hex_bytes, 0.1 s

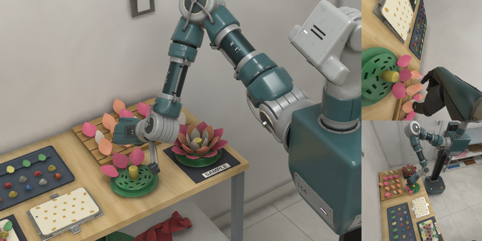R -186 926 1246, 3 67 74, -100 -3 6, 34, tips 15 13 124, 15 80 125, 7 43 74, -10 40 66, -21 39 60. Base. Camera 1035, -3 57 82, 100 5 0

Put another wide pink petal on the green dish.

7DB8548287C684C7EEA56800800800800800800800800800800800800800800800800800800
